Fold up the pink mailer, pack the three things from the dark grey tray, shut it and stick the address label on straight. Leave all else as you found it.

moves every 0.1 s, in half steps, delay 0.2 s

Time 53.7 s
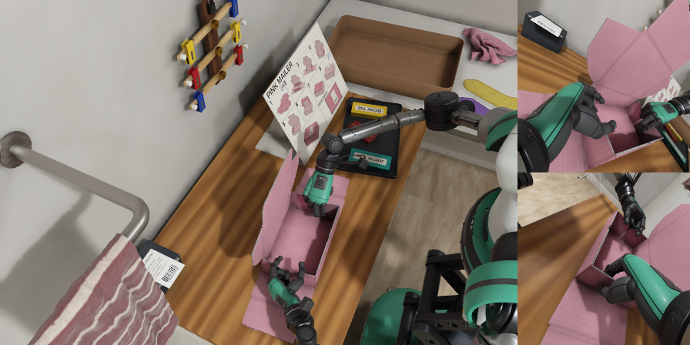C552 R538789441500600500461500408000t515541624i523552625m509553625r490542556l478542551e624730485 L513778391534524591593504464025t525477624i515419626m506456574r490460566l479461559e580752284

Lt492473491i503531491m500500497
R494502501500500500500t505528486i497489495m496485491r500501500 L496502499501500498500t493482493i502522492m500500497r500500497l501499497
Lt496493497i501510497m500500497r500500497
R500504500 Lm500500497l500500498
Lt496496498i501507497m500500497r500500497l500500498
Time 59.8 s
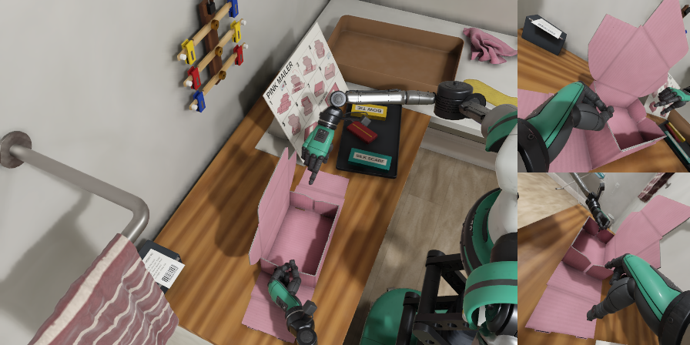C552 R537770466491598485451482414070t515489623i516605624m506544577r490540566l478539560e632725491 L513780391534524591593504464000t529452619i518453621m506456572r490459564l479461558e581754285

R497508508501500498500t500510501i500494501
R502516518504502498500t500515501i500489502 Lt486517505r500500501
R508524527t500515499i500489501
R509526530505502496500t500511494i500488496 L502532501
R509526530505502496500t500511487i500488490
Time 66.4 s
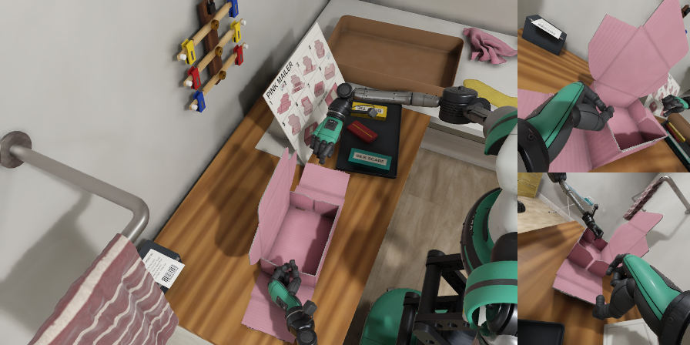C552 R545774479479589460460455420028t516517607i516577607m506544574r490540566l479539560e636730489 L513780391534524591593504464000t529452619i518453620m506456572r491459565l479461558e581753285

hold
hold
hold
Rt500500501i500501502m500500501
Rt501496508i500507510m499501511r500500503l500499501
Rt503487515i501518517m498510532r499501524l502497513
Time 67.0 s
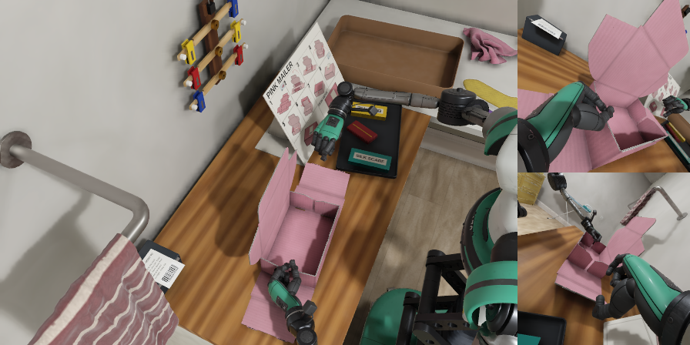C552 R545774480479588458461453421029t516517607i516577608m506544574r490540566l479539560e636730489 L513780391534524591593504464000t529452619i518453620m506456572r491459565l479461558e581753285

Rt499477515i502524514m498539547r497526550l499509538
Rt497477509i504518507m498559539r497553552l494540547
Rt498483502i504507501m500553519r498565531l491567528
Rt499493499i503504499m501529503r500540508l494556506
Rt500497499m500510499r501517498l498528495
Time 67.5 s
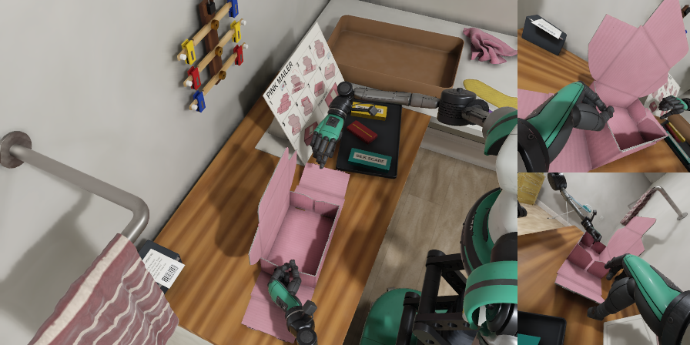C552 R545774480479588458461453421094t515491624i519603625m504596626r487586624l474573609e636730489 L513780391534524591593504464000t529452619i518453620m506456572r491459565l479461558e581753285

R494504501r500507498l501507497
Rt499508501i500492501m500496500r500500499l501489504
Rt500514502i500486502m500490500r500493499l501491504
Rt500516501i500484501m500488500r500489500l500490504
Rt500513500i500487500m500488500r500488500l499492501
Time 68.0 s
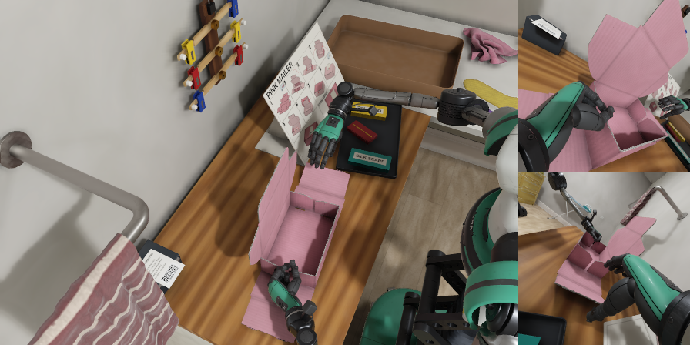C552 R545774480479588458461453421095t515492624i521601625m504603625r488603622l473594607e636730489 L513780391534524591593504464000t529452619i518453620m506456572r491459565l479461558e581753285

Rt500511500i500489500m500488500r500488500l499489500
Rt500513500i500488500m500488500r500488500
Rt500513500i500488500m500488500r500488500
Rt500511500i500489500m500488500r500488500l500500499
Rt500503500i500495500m500489500r500490500l500496500
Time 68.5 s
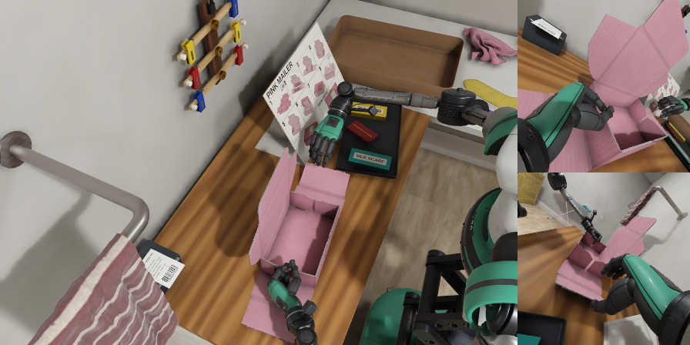C552 R545774480479588458461453421050t515515625i521578625m504582625r488582622l472578609e636730489 L513780391534524591593504464000t529452619i518453620m506456572r491459565l479461558e581753285

Rt500502500i500497500m500495500r500495500
Rt500499500m500500499r500497500
Rt500508498i500495499m500499499
Rt500502500i500499500m500498500
Rt500505499i500497499m500498500
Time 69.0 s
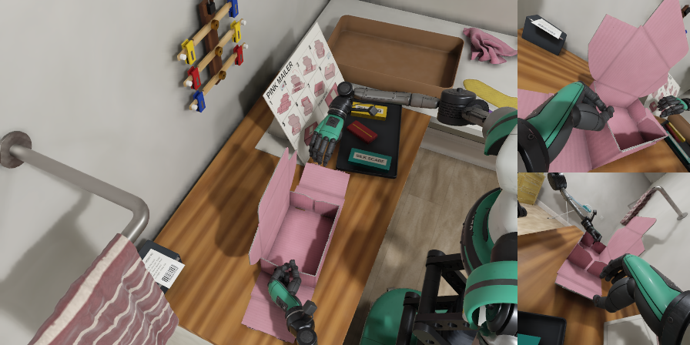C552 R545774480479588458461453421037t515521624i521571625m504574625r488572622l472574609e636730489 L513780391534524591593504464000t529452619i518453620m506456572r491459565l479461558e581753285

Rt500498501i500502501m500501501
Rm500499500
hold
Rm500499500
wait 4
R497504505497500501500
R507510514491498503500
R517518526484496506500
R518522527483494508500
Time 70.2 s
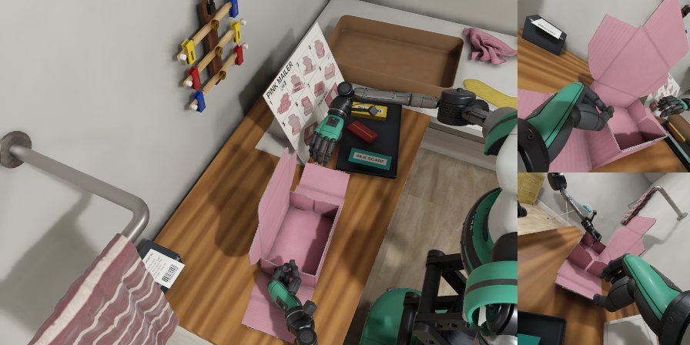C552 R545774480479588458461453421035t515522625i521571626m504572625r488572622l472574609e636730489 L513780391534524591593504464000t529452619i518453620m506456572r491459565l479461558e581753285

R514522522484494506500
R507522507488494504500
R499522497
R492520487497498501500
R488520482
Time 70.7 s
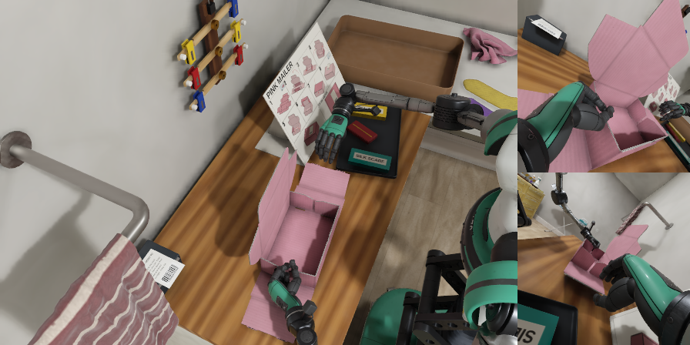C552 R550778484476580446467440427034t515522625i521571626m504572625r488572622l472574609e632733486 L513780391534524591593504464000t529452619i518453620m506456572r491459565l479461558e581753285

R486522478e499504497
R486522478
R486520478
R484520477
R484522477497500501500
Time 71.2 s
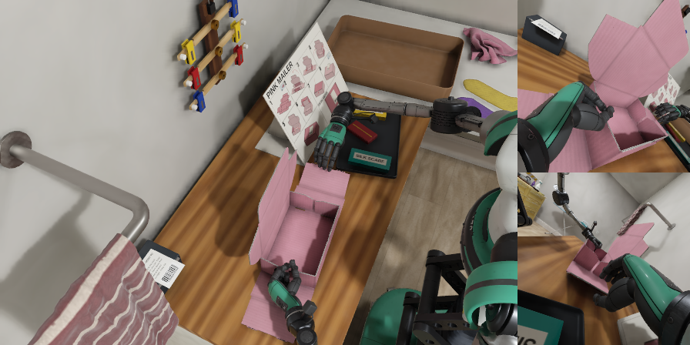C552 R548783479476580444468439427034t515522625i521571626m504572625r488572622l472574609e630735485 L513780391534524591593504464000t529452619i518453620m506456572r491459565l479461558e581753285

R486520481
R491514489
hold
hold
R494502501t500502500i500497500m500499500r500499500l500499500
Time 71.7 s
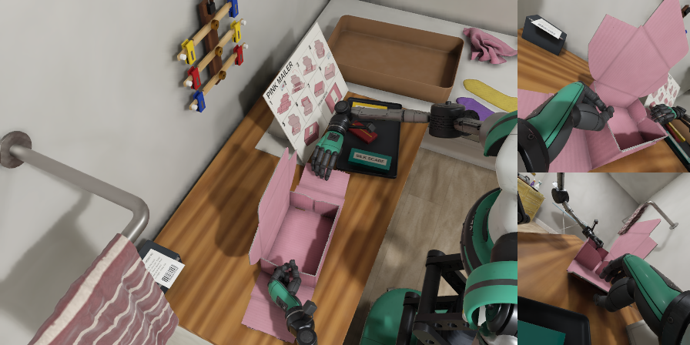C552 R546787474476579444469438428034t515522625i521571626m504572625r488572622l472574609e629737483 L513780391534524591593504464000t529452619i518453620m506456572r491459565l479461558e581753285

Rt500506500i500493500m500495500r500495500l500495500
hold
Rt500505500i500493500m500495500r500495500l500495500
Rt500505500i500493500m500495500r500495500l500495500
Rt500505500i500493499m500495500r500495500l500495500
Ri500493499m500495500r500495500l500494500
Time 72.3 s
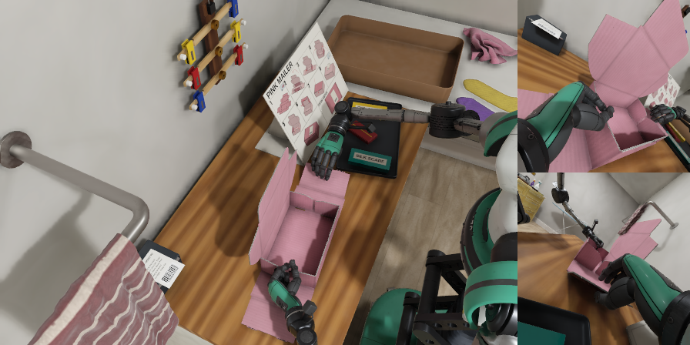C552 R546787474475579444469438428022t515528625i521563626m504566625r488567622l472569609e630737483 L513780391534524591593504464000t529452619i518453620m506456572r491459565l479461558e581753285

Rt500505500i500493500m500495500r500495500l500494500
Rt500505500m500495500r500495500l501494500
Rt500505500i500495500m500495500r500495500l501494500
Rt500506500i500496499m500495500r500495500l500494500
Rt500501500m500495500r500495500l500494500
